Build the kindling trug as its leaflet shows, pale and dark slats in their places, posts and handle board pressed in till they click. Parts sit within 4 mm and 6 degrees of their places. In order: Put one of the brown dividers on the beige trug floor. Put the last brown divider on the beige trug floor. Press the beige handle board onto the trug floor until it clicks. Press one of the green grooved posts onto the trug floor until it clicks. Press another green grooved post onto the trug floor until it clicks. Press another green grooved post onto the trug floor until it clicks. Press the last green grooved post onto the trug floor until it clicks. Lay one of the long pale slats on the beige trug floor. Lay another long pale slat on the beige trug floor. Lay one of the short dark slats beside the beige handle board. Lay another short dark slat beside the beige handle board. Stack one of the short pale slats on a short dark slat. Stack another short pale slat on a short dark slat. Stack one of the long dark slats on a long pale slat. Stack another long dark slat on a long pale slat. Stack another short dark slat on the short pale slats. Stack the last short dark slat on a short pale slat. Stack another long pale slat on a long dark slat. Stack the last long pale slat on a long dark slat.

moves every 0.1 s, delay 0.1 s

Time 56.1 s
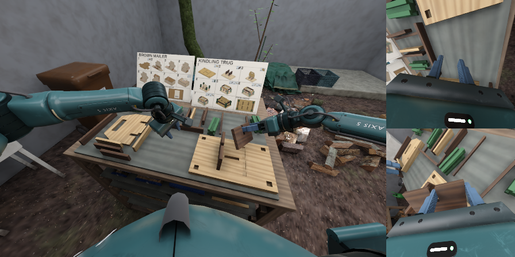C543 R556594351430557543567531567064e629541266 L479595345509594534441533426035e406539299 E494543

R495502477517483511500e503513486 L458506520500474489500
R493501478517483511500e501509493 L456506520500474489500
R494503478517483511500e499509499 L455506521500473489500
R495504480516484510500e498510502 L453507522499471488500
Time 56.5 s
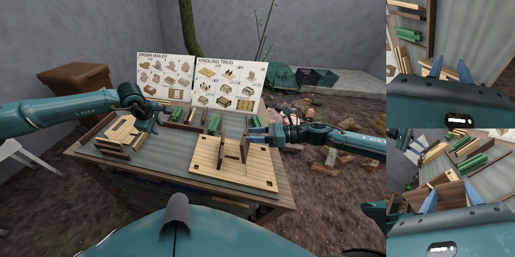C543 R554595342413534535543519588064e631547260 L460598354510592538480539410035e395542291 E494543

R496506483515486509500 L451508523499470487500
R496507487512489508500 L450507523500470486500
R497504494506494505500 L451506522500471486500
L451506522499471486500
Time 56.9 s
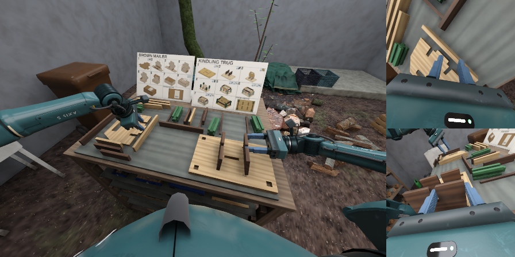C543 R552598335404517524525505597064e630552261 L438602364511590541530537412035e387546284 E494543

R500500499 L451507523499471486500
L451507523500471485500
L452507522500471485500
L453506521499473486500
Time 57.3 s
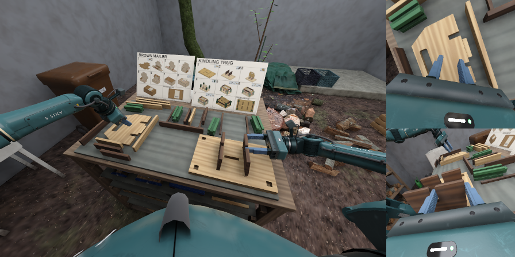C543 R552598335404516523524504597064e630552262 L416605374512588545572524435035e384550280 E494543

L457506520499475487500
L461505518500477488500
L466505516500480489500
L472503513500484491500
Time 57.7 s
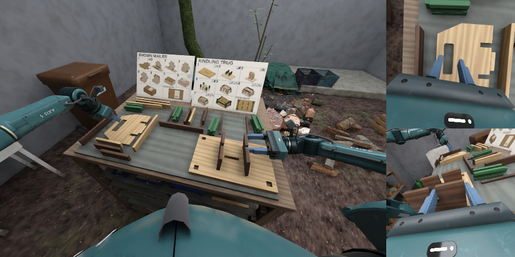C543 R552598335404516523524505597064e630552262 L398607382512587548594506466035e385553281 E494543

L486502507500492495500
L496500502500498499500
hold
hold
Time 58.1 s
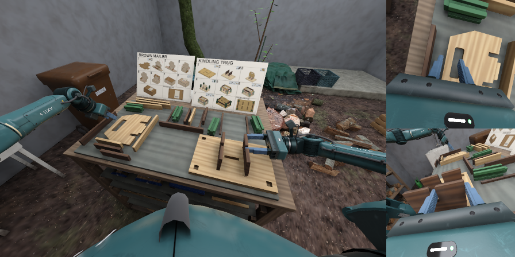C543 R552598335404516523524505597064e630552262 L392608385512586549597500477035e388554283 E494543

R501501501502501500500 L500510500
R502502502503502500500 L500519500499500501500
R501502502 L500522499
R501502501 L500519500
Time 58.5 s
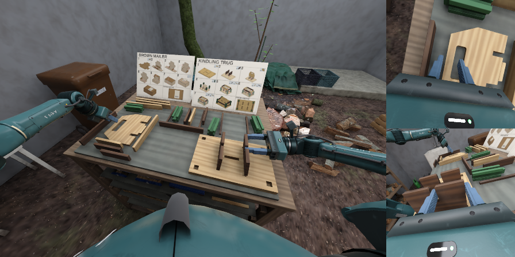C543 R553598336405516525526502597064e630552261 L393613385511587549597500476035e389555284 E494543

R500503500 L499518499
R500503500 L500514500
R500502501 L500508500
R501501502501500499500 L500503500
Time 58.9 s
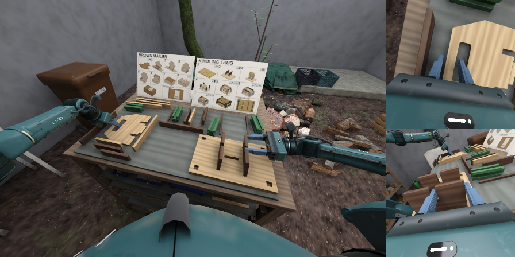C543 R553599336405516525526502597064e630553262 L392620385511587548597501476035e390559284 E494543

R500501501
R499500500502500500500
R499500500502500501500
R499500500501500502500
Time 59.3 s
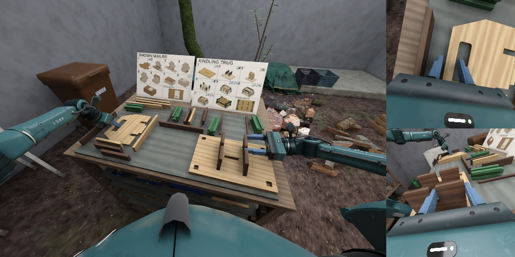C543 R553600336405516526526500597064e630553262 L392620385511587549597501476035e391559285 E494543

R501501499502500506500
R504501499503500510500
R506501498502500510500
R505501498502500509500
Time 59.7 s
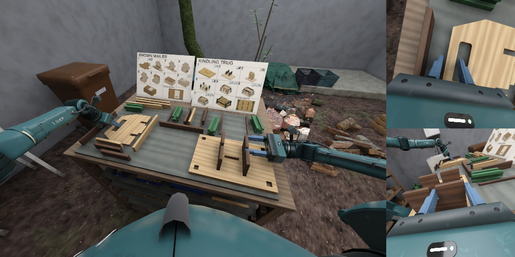C543 R554600336404505526526499597064e629556263 L392620385511587548597501476035e390559285 E494543

R503501499
hold
R500500500500500500500
hold
R500500500500500500510 L500500500499500500464
R500500500500500500504
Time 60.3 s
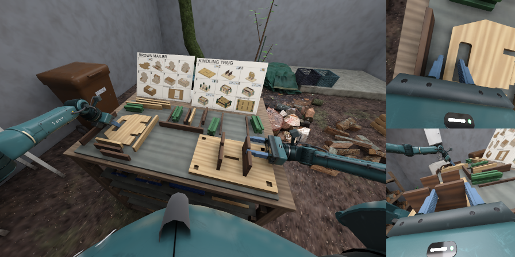C543 R555600335403499526526499597064e628558263 L392620385511587549597501476035e391559285 E494543

hold
hold
hold
hold
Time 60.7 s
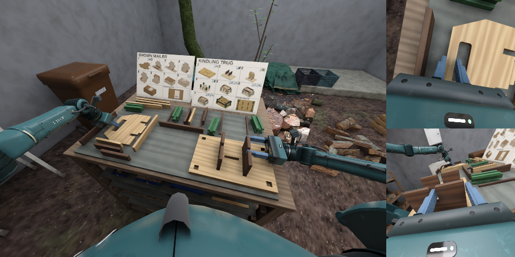C543 R555600335403499526526499597068e628558263 L392620385511587548597500476022e391559285 E494543

L500498500
L500492500
L500484500
L500479500
L500478500
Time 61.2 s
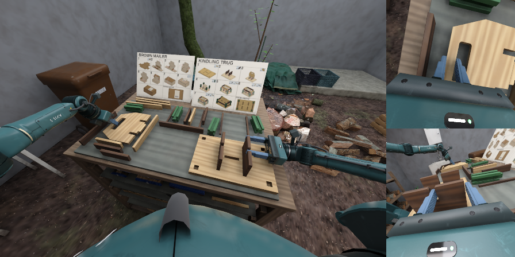C543 R555600335403499526526499597068e628558263 L392616385510587548597501476022e390558285 E494543

L501485500
hold
hold
R500486500 L510486498503502504500
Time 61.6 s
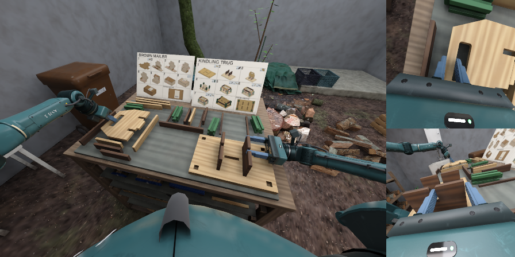C543 R555600335403499526526499597068e628558263 L392612385511587548597501476022e389555284 E494543

R500473500501499499500 L520471495506503509500
R500476498504496496500 L526461493507504511500
R500485498508492492500 L527460493507505511500
R500491498511488488500 L529460494508505512500
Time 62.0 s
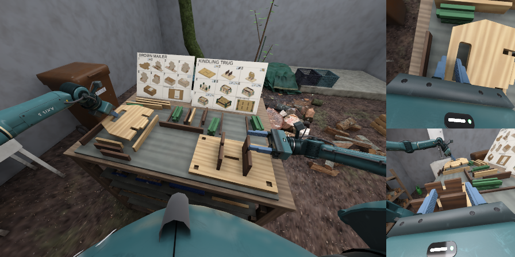C543 R555591335402504520519492598068e630553262 L402597382499583556594520472022e383549280 E494543

R501493497513486486500 L529459494508504513500e497481499
R502493495516484484500 L529458494508504513500
R504492494517483483500 L529458494508505512500
R505492494518481481500 L528460494507505512500
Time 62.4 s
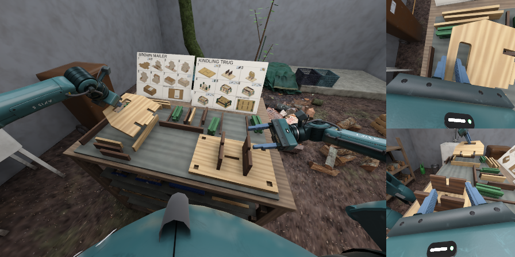C543 R555588333403522503496471596068e629552263 L413581380488575565587540470022e383542279 E494543

R507493494520479479500e498489509 L527462494507504512500
R509493494521479479500 L524466495506504510500
R509493494520479479500 L519472496505503508500
R509493494520479479500 L511484497503502504500
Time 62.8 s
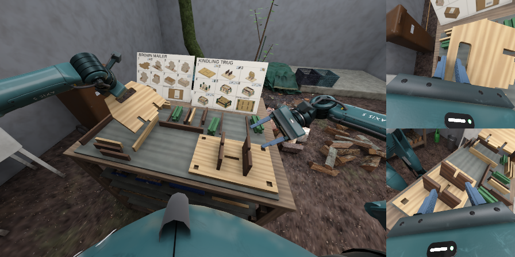C543 R559585330417553486457452576068e629548267 L424565378481565573576557470022e385537282 E494543

R511493495520480479500 L503495499
R511493496519480480500
R510493497518481481500
R510494498516483483500 L501500500500500500500
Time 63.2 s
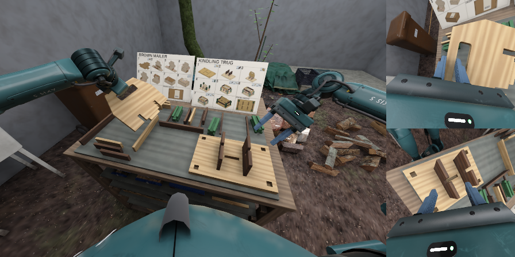C543 R563582328443581485423454543068e628545269 L426563378480563575575559470022e386535283 E494543

R509494498515485485500
R508494498513487486500
R507495499511489488500
R504497500506493493500
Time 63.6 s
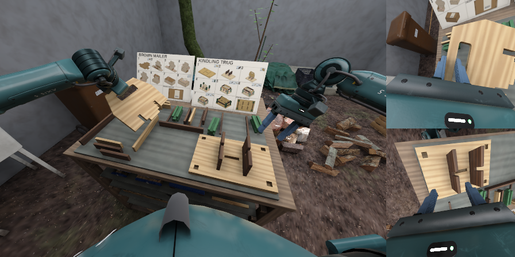C543 R567580327466594494407468516068e628542270 L426563378480563575574560470022e386535283 E494543

L500499500
R500500500500500500500
R500500499
hold
hold
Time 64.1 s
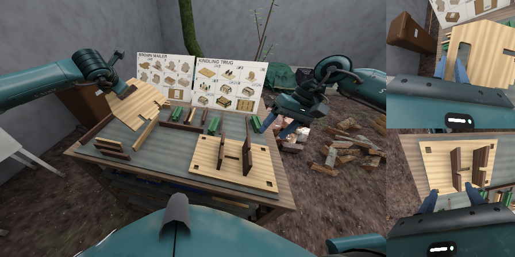C543 R568579327470595496405471511068e628542270 L426563378480563575574560470022e386535283 E494543

B500502496
B499506488
B498511480
B497515472
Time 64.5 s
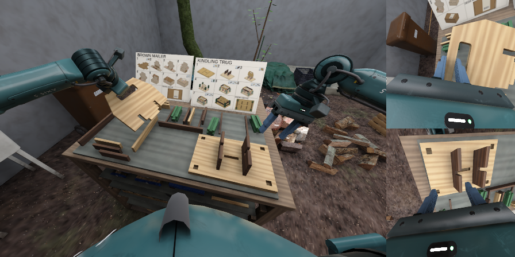C543 R568579327470595496405471511068e628542270 L426563378480563575574560470022e386535283 E494543

B497519464
B497522457
B497525450
B496528445
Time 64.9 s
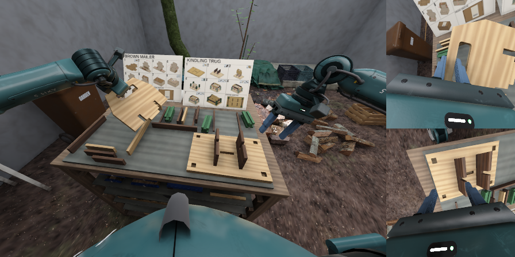C543 R568579327470595496405471512068e628542270 L426563378480563575574560470022e386535283 E494543

B496532439
B496534436
B496535432
B496537429
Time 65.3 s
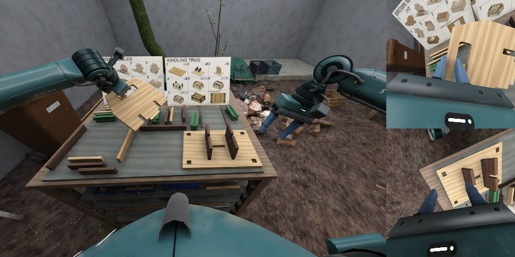C543 R568579327470595496405471512068e628542270 L426563378480563575574560470022e386535283 E494543

B496537428
B496538427
B495538426
B495537428
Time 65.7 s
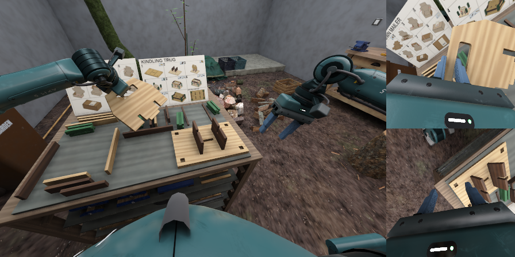C543 R568579327470595496405471512068e628542270 L426563378480563575574560470022e386535283 E494543

B496536430
B496534434
B496532438
B496530442
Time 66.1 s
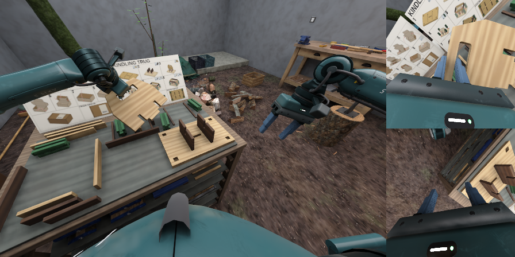C543 R568579327470595496405471512068e628542270 L426563378480563575574560470022e386535283 E494543

B497527448
B497524454
B497520461
B497516468
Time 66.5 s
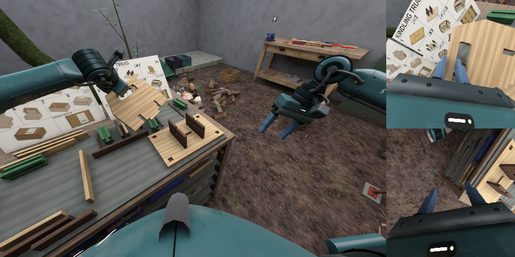C543 R568579327470595496405471512068e628542270 L426563378480563575574560470022e386535283 E494543

B498512476
B499508484
B500504493
hold
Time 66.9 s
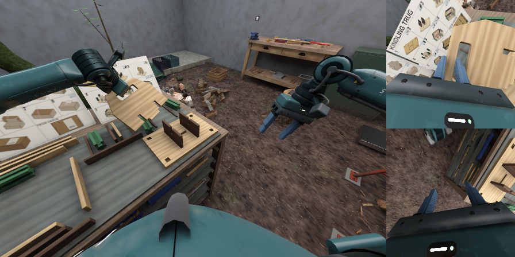C543 R568579327470595496405471512068e628542270 L426563378480563575574560470022e386535283 E494543

hold
hold
hold
R484503510501501503500 L511484497504502506500
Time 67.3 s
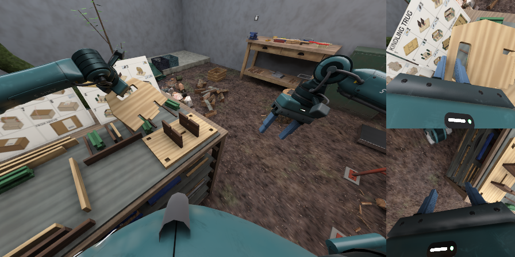C543 R568579327470595496405471512068e628542270 L426563378480563575574560470022e386535283 E494543

R467506521502501507500 L523469494508504513500
R458507527503501509500 L537469491510506517500
R455507529503502509500 L545477488511506519500
R453508529503502509500 L550484486511506519500
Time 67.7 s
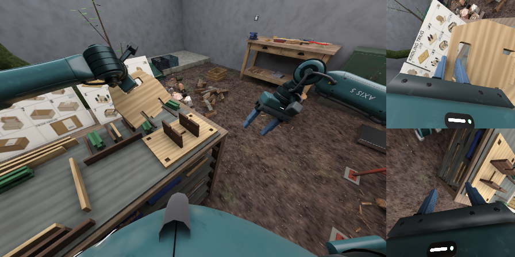C543 R551582338459591500409459512068e621545282 L440551374472546585555580475022e392530288 E494543

R453508529504502510500 L552490486511506519500
R454507529504502510500 L553495486511506519500e535489522
R456507528504502509500e476507525 L553498486511507518500e540478519
R461506525503502508500 L552502486510507518500e548470516
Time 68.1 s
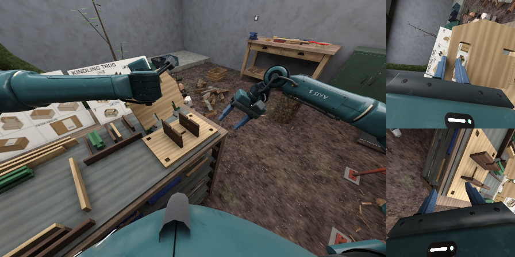C543 R533585349448585505416448512068e614549291 L461548368471525592531594484022e403527296 E494543

R469504521503502507500 L548507487510506518500e554469513
R482503512 L538514489509505516500e553476509
L527518492507504513500e545486506
L514512496504502507500e526494503
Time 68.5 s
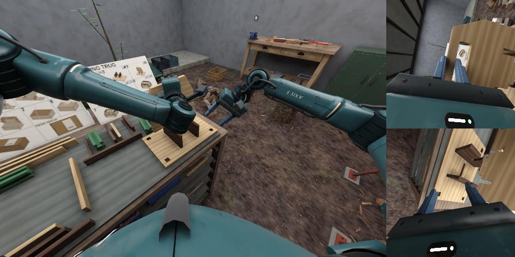C543 R522586357442581508420441512068e606551298 L481554363476502597503600499022e430514302 E494543

L504503499501501502500
hold
hold
L501505505500500501500e506497500
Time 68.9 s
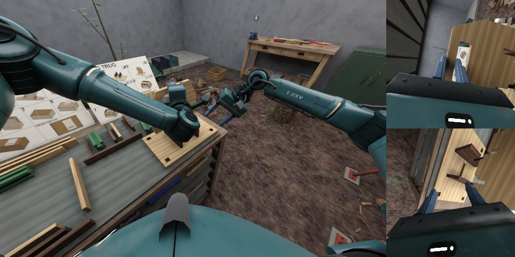C543 R522586357442581508420441512068e606551298 L482554363477501597501600499022e432514302 E494543

L501509509499500502500e511496500
L500509507e509497500
L499508502
L500512500
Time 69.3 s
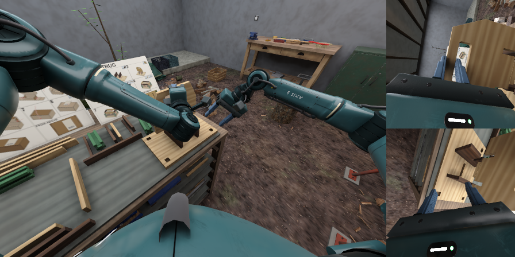C543 R522587357442581508420441512068e606551298 L482557365477501597500600499022e435513302 E494543

L500519500
L499526501
L499532501
L499537501
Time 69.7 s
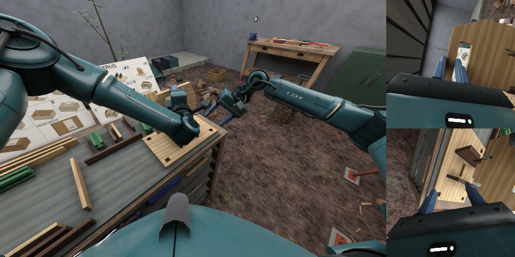C543 R522586357442581509420441512068e606552300 L482558366477494597498600505022e437515304 E494543

L498541501
L498540502490501499487
hold
L498535501
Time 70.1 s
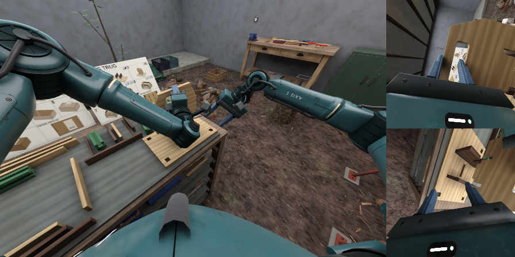C543 R522586357442581509420441512068e606552300 L482560366477492597497600508037e438517305 E494543

hold
hold
hold
hold
L498526502
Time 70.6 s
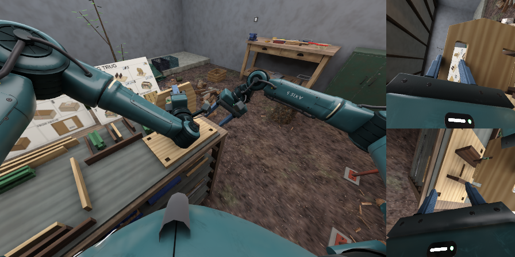C543 R522586357442581509420441512068e606552300 L482560366477492597497600507041e438517305 E494543

L498520502
L498516501
L499515501
L499515501
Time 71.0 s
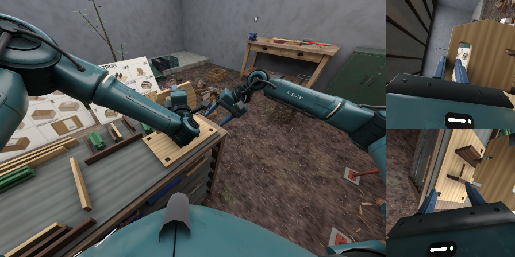C543 R522586357442581509420441512068e606552299 L482558366477495597498600505022e437515304 E494543

L499511501
L500507501
L500503500
L500499500
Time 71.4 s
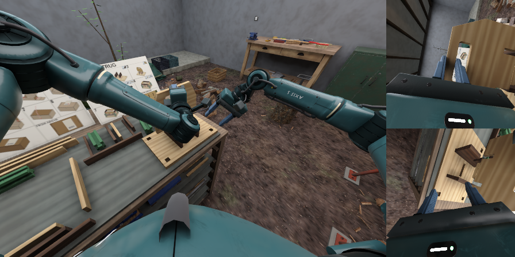C543 R522586357442581508420441512068e606551299 L482557366477499597499600501022e436513302 E494543

L500496500
R500500500
hold
L500499500
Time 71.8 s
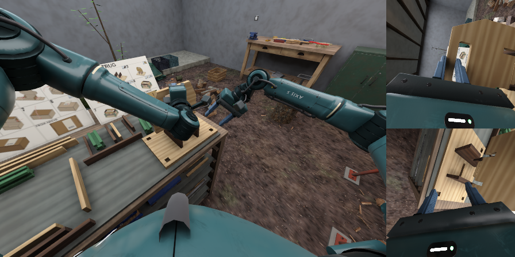C543 R522586357442581508420441512068e606551298 L482556365478502597499600498022e435512301 E494543

hold
L501499499
L505499497502501499500
L510499496
L508500497501501500500
hold
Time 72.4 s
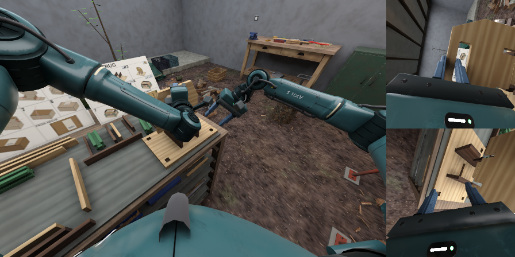C543 R522586357442581508420441512068e606551298 L485556364479500598500600500022e436512302 E494543

L499500500501500500500
hold
R501500500
R506501501 L500500500
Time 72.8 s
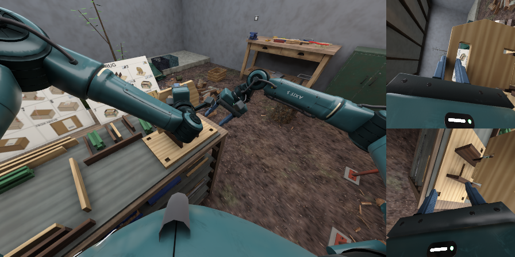C543 R522586357442581508420441512068e606551298 L485556364479499598500600500022e437512302 E494543

R510501503501501500500 L499502500
R507501502 L499508501
L500514500
L500516500
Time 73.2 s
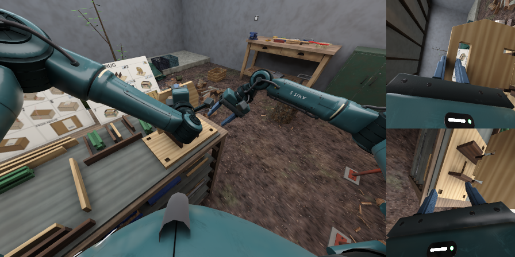C543 R525587357442581510420441512068e607551297 L485558364479499598499600500022e437513302 E494543

L500516499500501500500e509504502
L500513499e511499500
L500510500e510499500
L500505500e506500500
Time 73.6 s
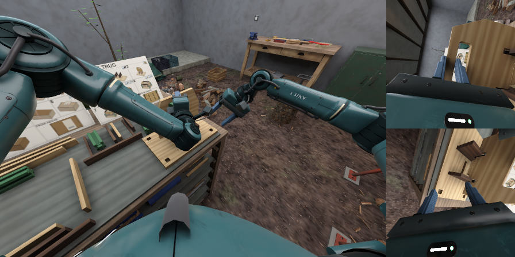C543 R525587357442581510420441512068e607551297 L485565364480499598500600501022e440516303 E494543

R500500500 L500501500
hold
hold
L500501500
L501503499
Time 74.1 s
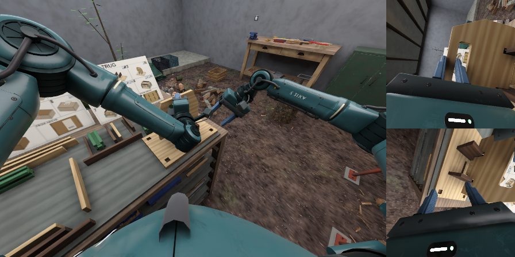C543 R525587357442581510420441512068e607551297 L485566364480500598500600500022e442515303 E494543

L500504499
L500503499
L500502500
L501501501
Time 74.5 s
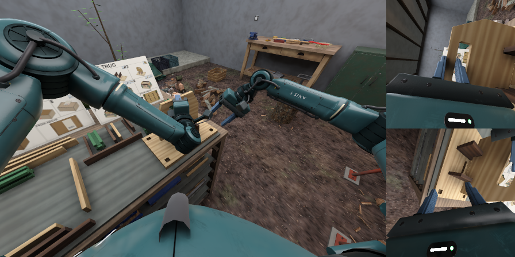C543 R525587357442581510420441512068e607551297 L485567364480499598500600501022e442516304 E494543

L501502501500499500500
L500503500
hold
hold
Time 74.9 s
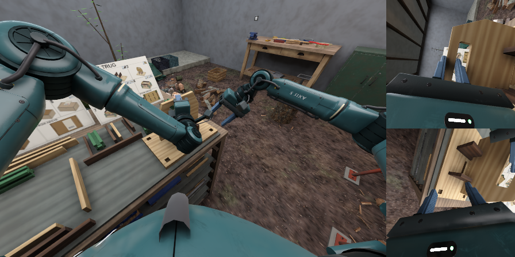C543 R525587357442581510420441512068e607551297 L485568364479499598499600501022e443517304 E494543

L500500500
L500498500
L501497500
L501498499501500500500
L500500499
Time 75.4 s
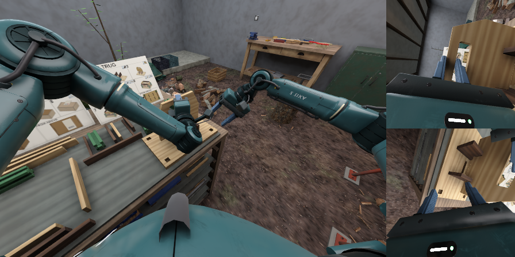C543 R525587357442581509420441512068e607551297 L485567364479500598499600500022e443517304 E494543

hold
L500501500
L501501501
L501502501
